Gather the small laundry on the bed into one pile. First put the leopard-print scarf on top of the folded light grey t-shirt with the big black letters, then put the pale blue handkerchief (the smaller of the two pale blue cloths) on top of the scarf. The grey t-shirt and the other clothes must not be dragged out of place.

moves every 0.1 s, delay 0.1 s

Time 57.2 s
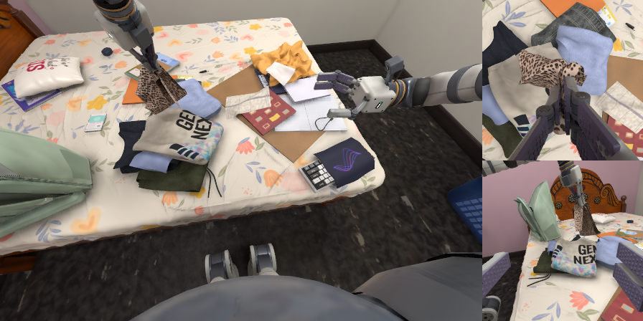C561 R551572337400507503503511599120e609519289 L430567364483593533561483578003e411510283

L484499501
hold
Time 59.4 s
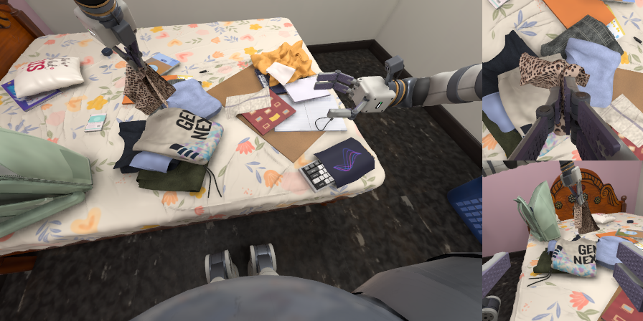C561 R551572337400507503503511599120e609519289 L426567364481593533559484579003e410510283

hold
hold
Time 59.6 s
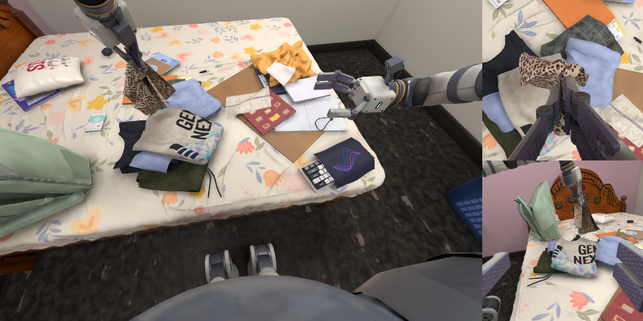C561 R551572337400507503503511599120e609519289 L426567364481593533559484579003e410510283

hold
hold
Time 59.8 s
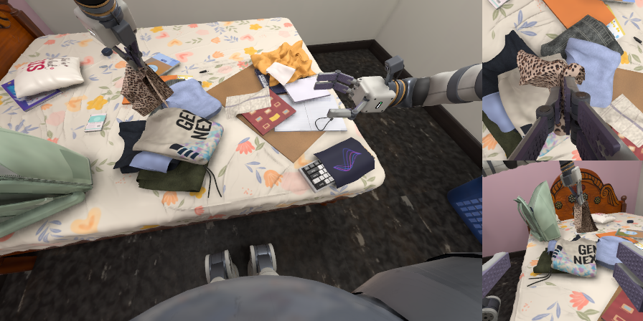C561 R551572337400507503503511599120e609519289 L426567364481593533559484579003e410510283

hold
hold
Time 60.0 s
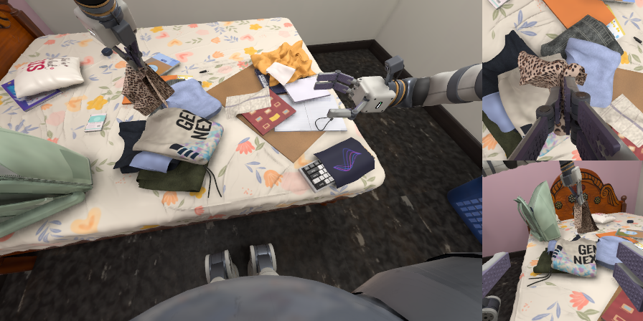C561 R551572337400507503503511599120e609519289 L426567364481593533559484579003e410510283

hold
hold
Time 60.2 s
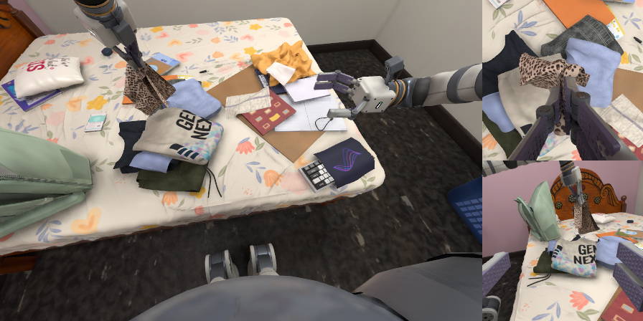C561 R551572337400507503503511599120e609519289 L426567364481593533559484579003e410510283

hold
hold
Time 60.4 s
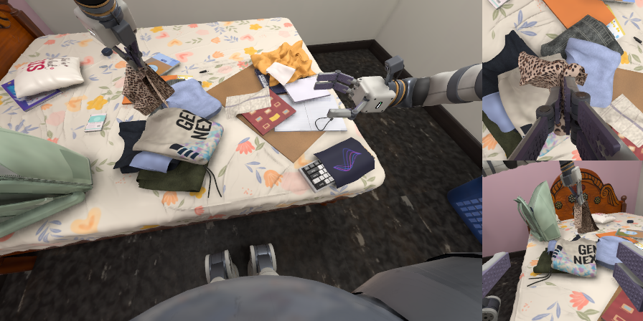C561 R551572337400507503503511599120e609519289 L426567364481593533559484579003e410510283

hold
L505513497
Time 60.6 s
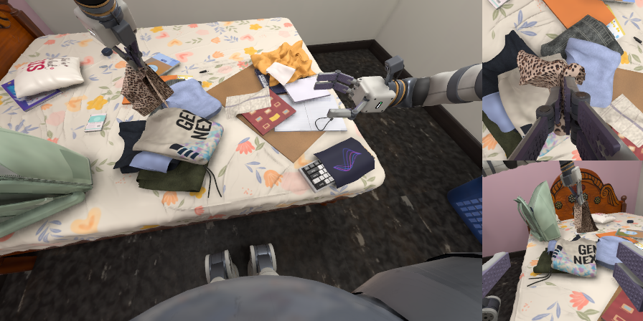C561 R551572337400507503503511599120e609519289 L426567364481593533559484579003e410510283

L510526493500500499500
L513538490
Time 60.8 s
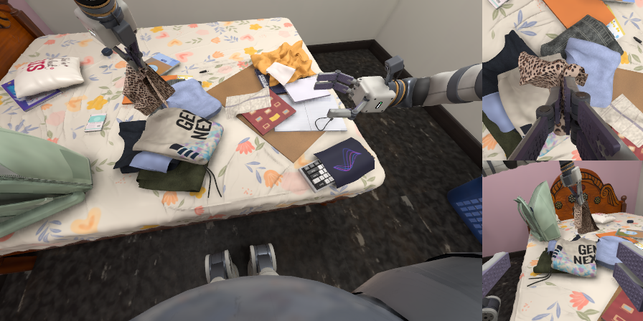C561 R551572337400507503503511599120e609519289 L427570363481593533559484579003e410511283

L514540490
L516544489499500498500
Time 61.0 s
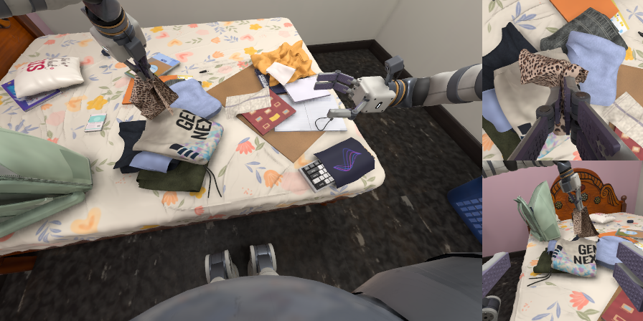C561 R551572337400507503503511599120e609519289 L430578361482593533558483579003e409514283

L517543489
L517543488
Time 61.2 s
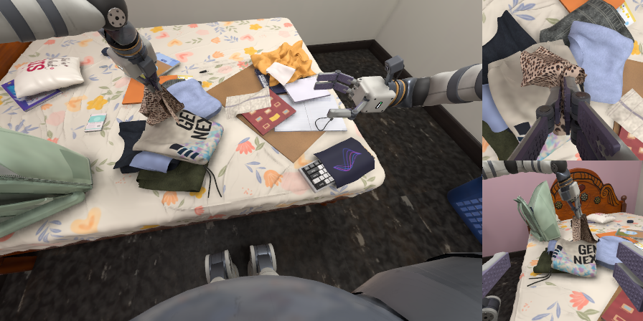C561 R551572337400507503503511599120e609519289 L433587359483593532558483580003e409518284

L518541487500500499500
L519539486
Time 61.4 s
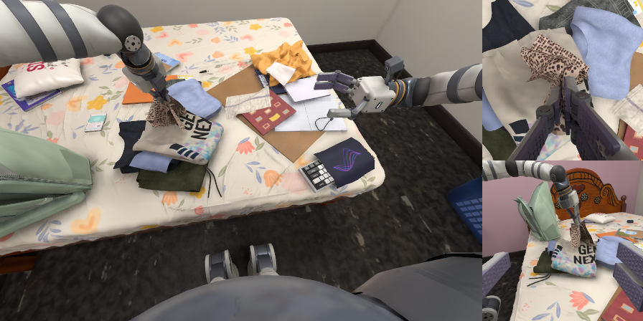C561 R551572337400507503503511599120e609519289 L437597356483593532558483580003e410521285

L519536486
L519533487500500498500
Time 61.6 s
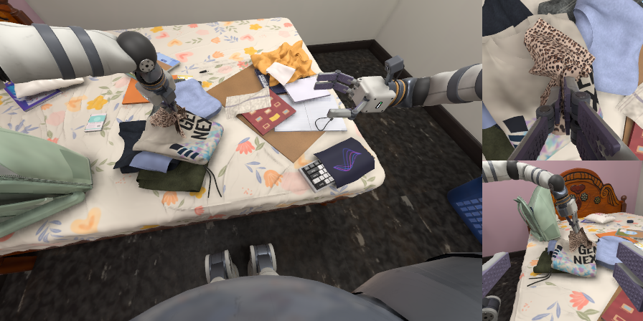C561 R551572337400507503503511599120e609519289 L440603354484593532558483580003e412525286

L519531487
L520530486
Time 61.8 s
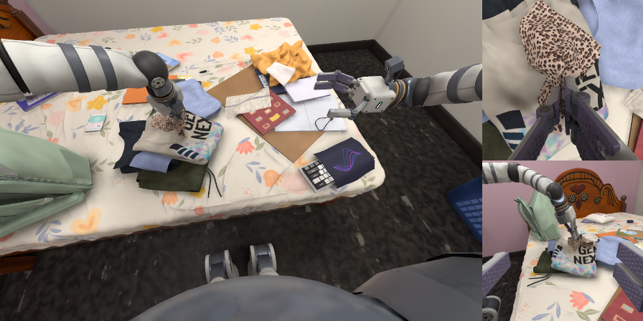C561 R551572337400507503503511599120e609519289 L444610351485593532558482580003e413528287

L519528486500501499500
L518524487
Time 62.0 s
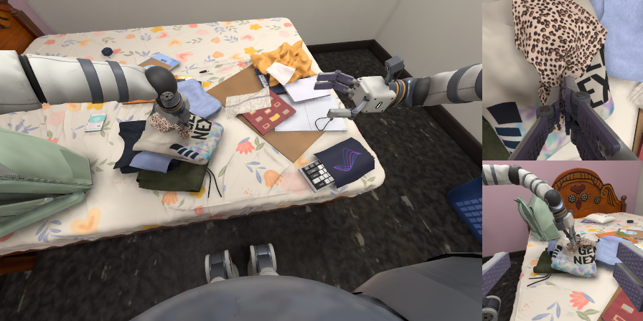C561 R551572337400507503503511599120e609519289 L449617348485594532558482579003e415531288

L513518490
L508510494
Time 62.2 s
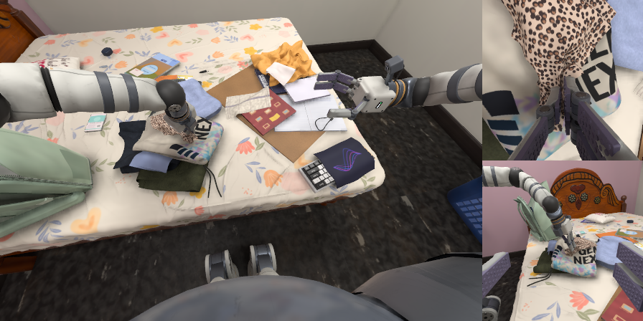C561 R551572337400507503503511599120e609519289 L452620346486594532558482579003e416533288

L503504498
hold
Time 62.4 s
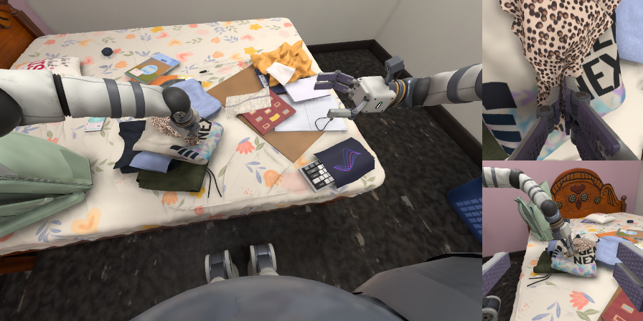C561 R551572337400507503503511599120e609519289 L453622345486594532558481579003e417534288

hold
hold
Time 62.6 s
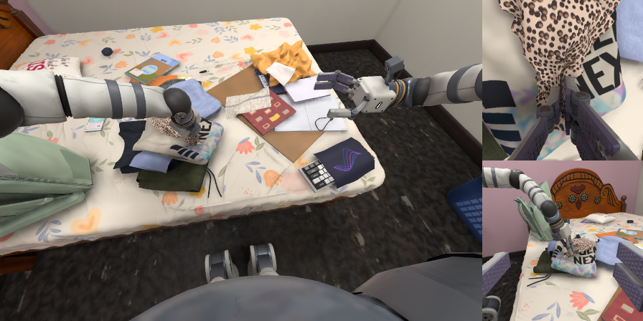C561 R551572337400507503503511599120e609519289 L453622345486594532558482579003e417534288

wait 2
L500499500500500500537
L500498500500500500540
L500497500500500500540
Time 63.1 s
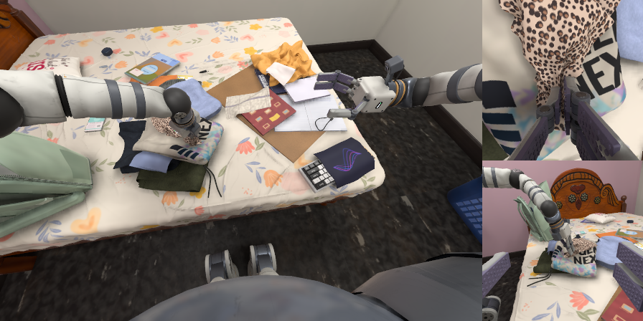C561 R551572337400507503503511599120e609519289 L453622345486594532559482579004e417534288

L500497500500499500540
L500494500500499500540
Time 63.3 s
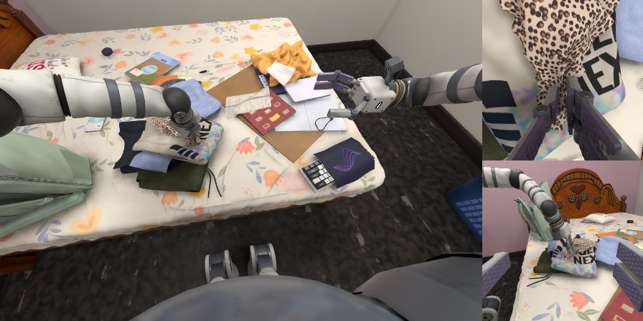C561 R551572337400507503503511599120e609519289 L453621345486594532558482579040e417533288

L500491500500500500530
L500492501
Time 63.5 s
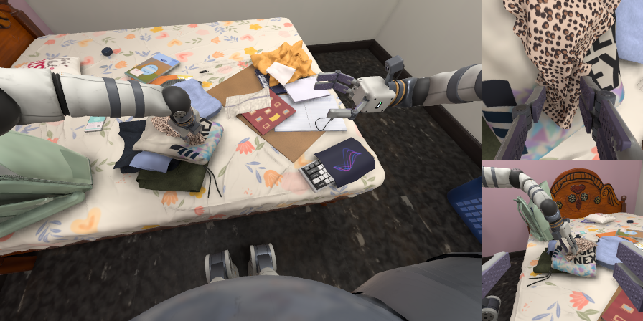C561 R551572337400507503503511599120e609519289 L453620345486594532558481579043e416532288

hold
hold
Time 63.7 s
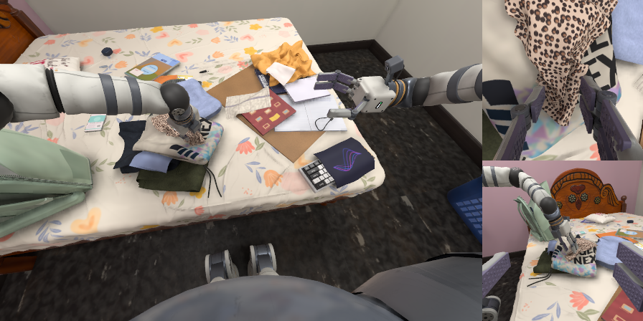C561 R551572337400507503503511599120e609519289 L453619345486594532558481579062e416532288

hold
hold
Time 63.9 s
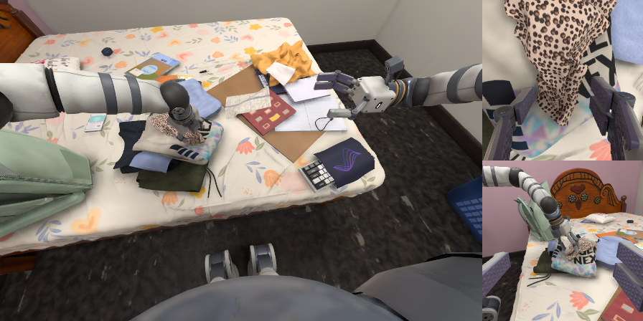C561 R551572337400507503503511599120e609519289 L453619345486594532558482579070e416532288

hold
L500487498499507501500
L500474496499513502500
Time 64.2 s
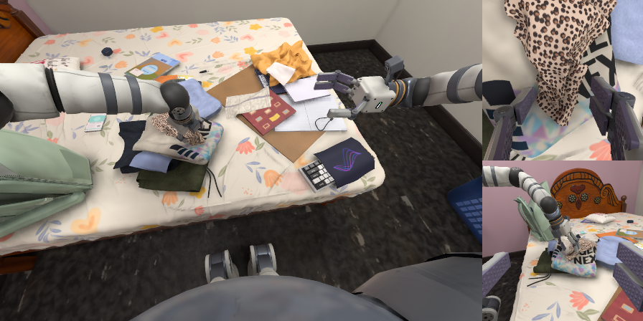C561 R551572337400507503503511599120e609519289 L453617345486594532561482578070e416531288

L499466495499518503500
L496469493499519503503
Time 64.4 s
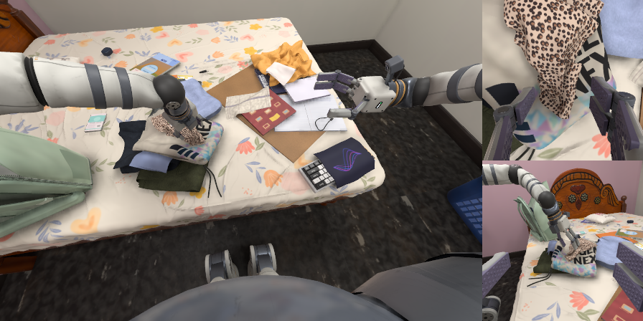C561 R551572337400507503503511599120e609519289 L453609344489593534572484567070e413526287

L491473491499519503500
L487479488499519503500
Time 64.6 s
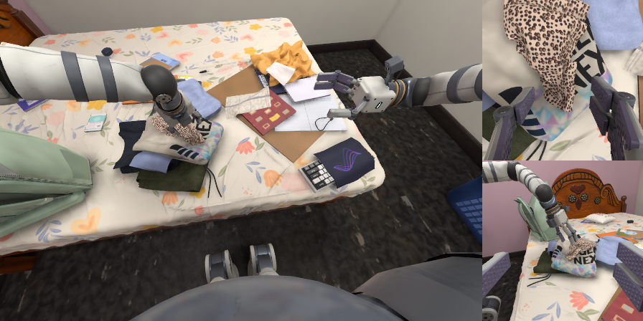C561 R551572337400507503503511599120e609519289 L451604342492593535581486557070e409521284

L482485486499519504500
L478490484499520504504
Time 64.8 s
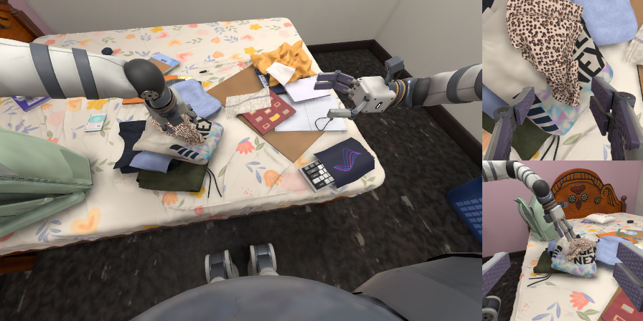C561 R551572337400507503503511599120e609519289 L448601339494593535586487549073e404519281

L474497481498520503500
L470502479498519503500
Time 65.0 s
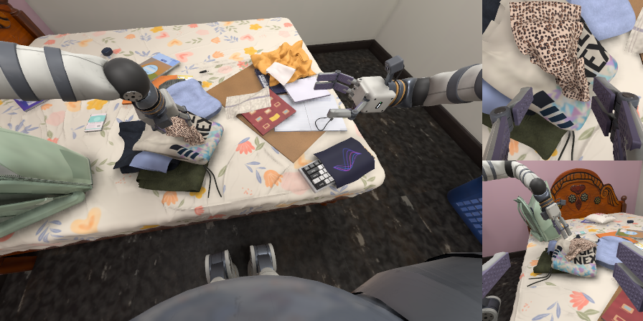C561 R551572337400507503503511599120e609519289 L442600335497594535594490533075e399517276

L468504478499519503500
L468504478499519503500
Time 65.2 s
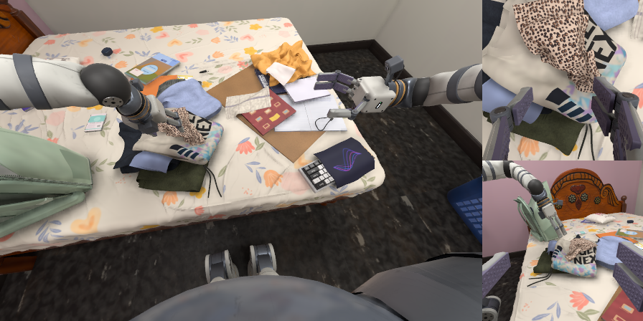C561 R551572337400507503503511599120e609519289 L437601331499594535597492524075e393517270

L468504478499519504500
L468505478499519504503e477505468
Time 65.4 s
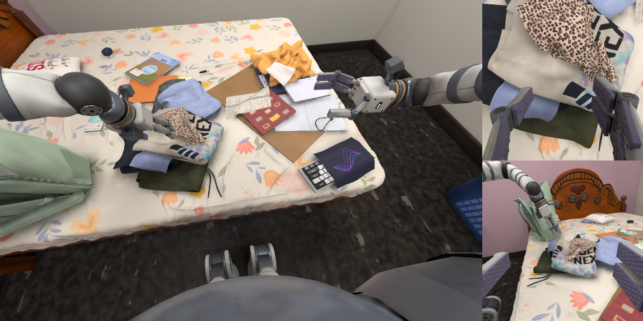C561 R551572337400507503503511599120e609519289 L429602326502594535600495507075e387517264

L468505478499519504500
L469505478498518503500
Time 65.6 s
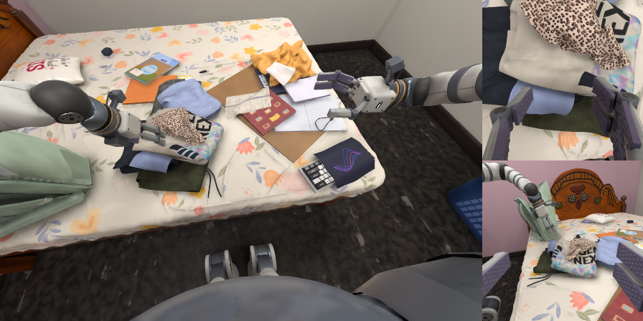C561 R551572337400507503503511599120e609519288 L424603322504594534600497497075e383518256

L473503482499516503500
L479503486499513502500
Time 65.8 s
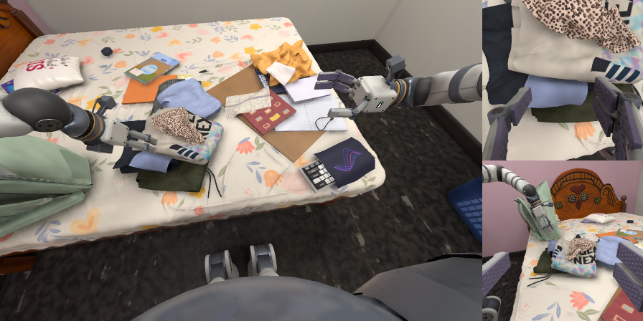C561 R551571337400507503503511599120e609519288 L418603318506594533599499485078e380519250

L488502492
L495501497499502501500
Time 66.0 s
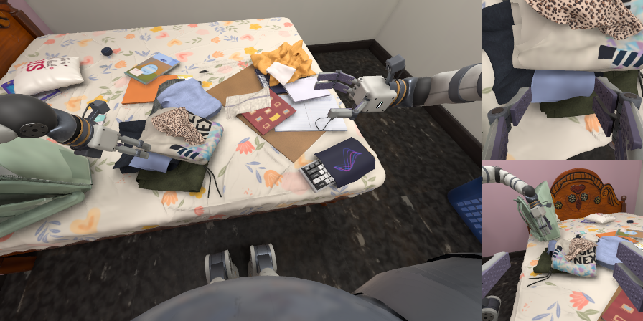C561 R551571337400507503503511599120e609519288 L415603316508594532598499478078e378519247

hold
hold
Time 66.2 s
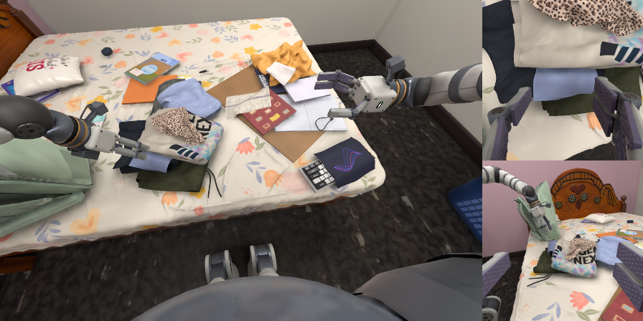C561 R551571337400507503503511599120e609519288 L415603316507595532598500478078e378519247

L502512503500498499500
L504525506499497498500
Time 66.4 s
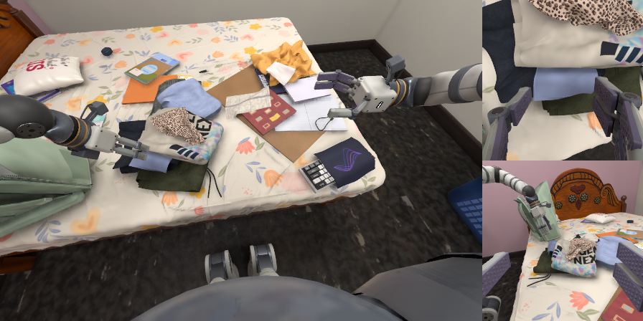C561 R551571337400507503503511599120e609519288 L416607317508595532598499480077e379519248

L506534507499495498500
L507536508499495497500
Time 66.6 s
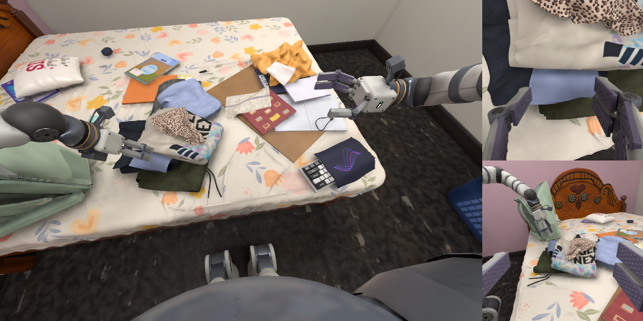C561 R551571337400507503503511599120e609519288 L417612318508595531598498482077e380522252

L506533506500496498500
L503529504500497498500
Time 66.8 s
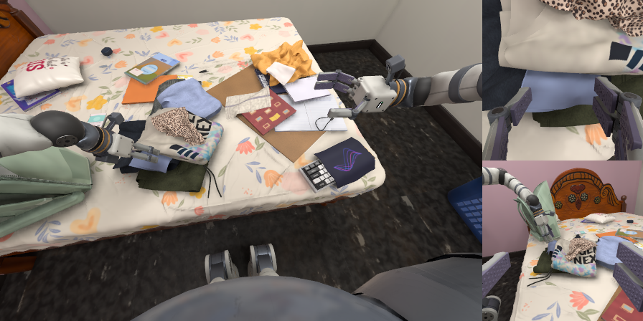C561 R551571337400507503503511599120e609519288 L418619319509595530599496485078e382525257

L501526502
L501525501
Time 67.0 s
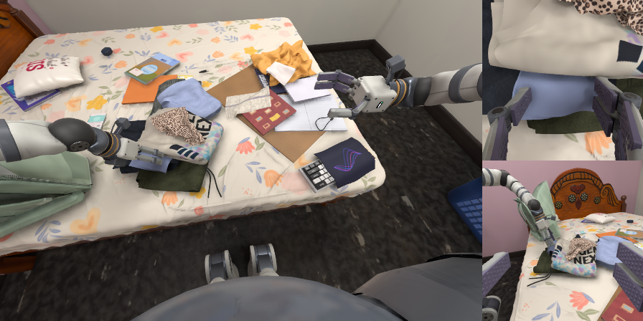C561 R551571337400507503503511599120e609519288 L418625320509595530599495487078e383527259

L501523500
L500520500
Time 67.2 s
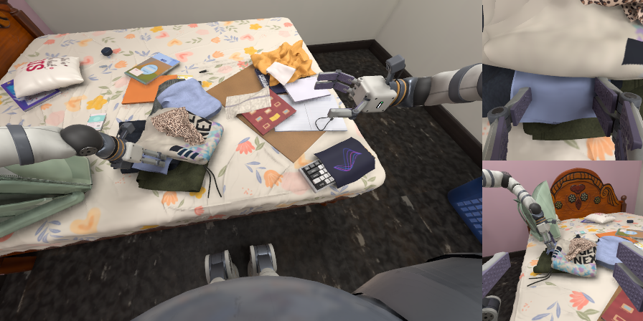C561 R551571337400507503503511599120e609519288 L418630320509595530599495487078e385530261

L499513500
hold
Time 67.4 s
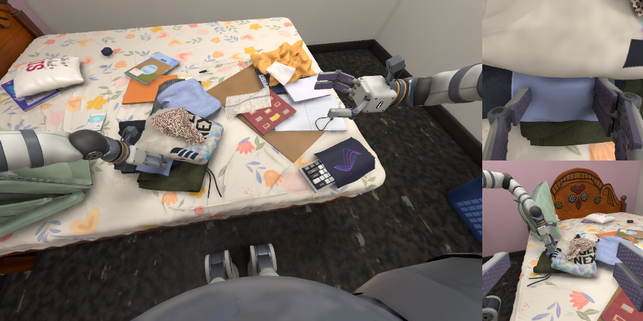C561 R551571337400507503503511599120e609519288 L418632320509595531599495487078e385531261

hold
hold
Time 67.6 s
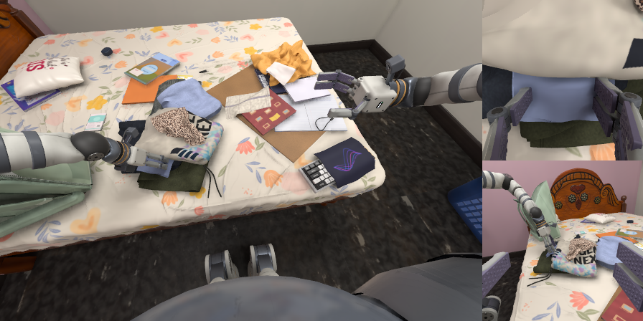C561 R551571337400507503503511599120e609519288 L418632320509595531599495486078e385531261

hold
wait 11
L500502500500500500490
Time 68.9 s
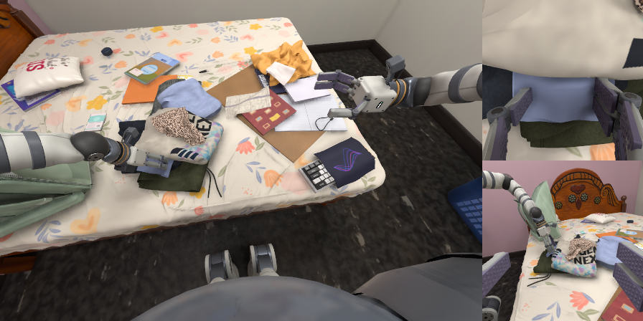C561 R551571337400507503503511599120e609519288 L418632320509595531599495486078e385531261

hold
hold
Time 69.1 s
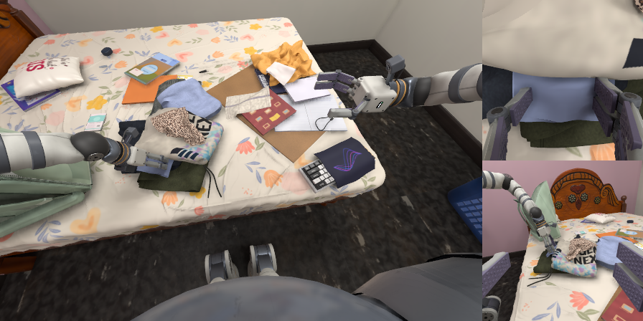C561 R551571337400507503503511599120e609519288 L418632320509595531599495486078e385531261

hold
hold
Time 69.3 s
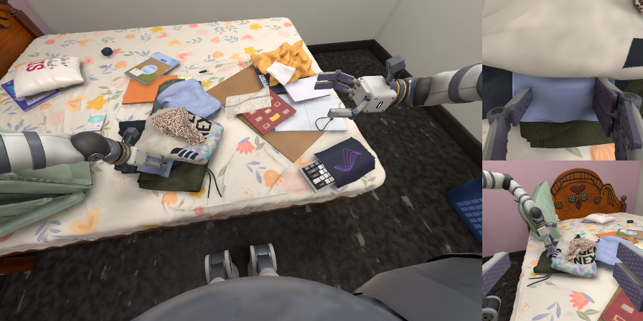C561 R551571337400507503503511599120e609519288 L418632320509595531599495486068e385531261

L500501500500499500497
hold
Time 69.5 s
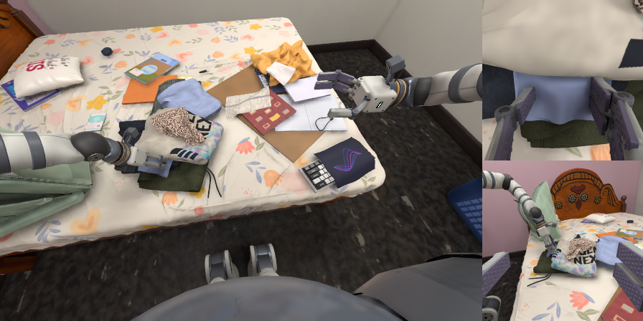C561 R551571337400507503503511599120e609519288 L418632320509595531599495486067e385531261

L500502500500500500500
L500502500500500500490
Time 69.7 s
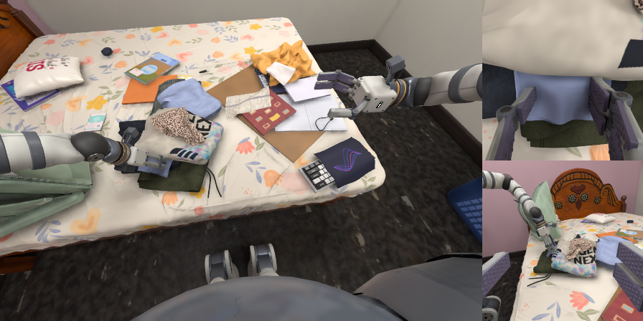C561 R551571337400507503503511599120e609519288 L418632320509595531599495487066e385531261

L500501499
L500500499500500499490
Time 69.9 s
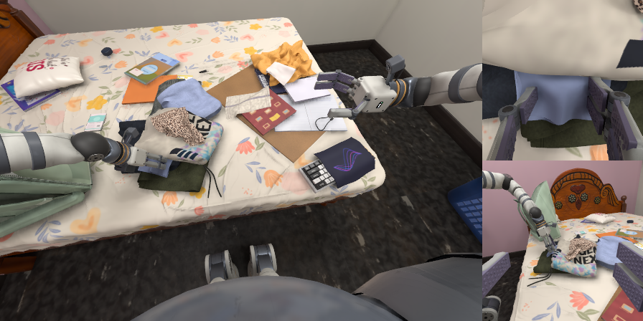C561 R551571337400507503503511599120e609519288 L418632320508595531599495487057e385531261

L499500498499500499490
L499501498499500498490
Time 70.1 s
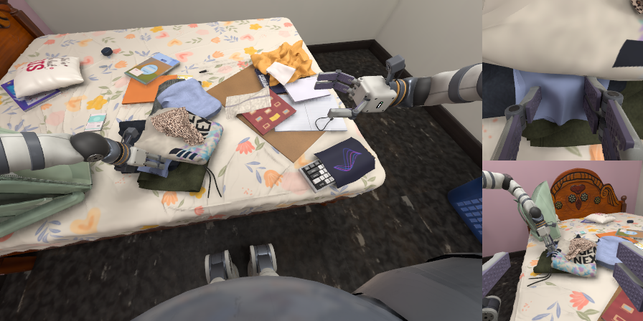C561 R551571337400507503503511599120e609519288 L418631319509595531599495487047e384531261

L499501499500500498490
L499501499500500498490
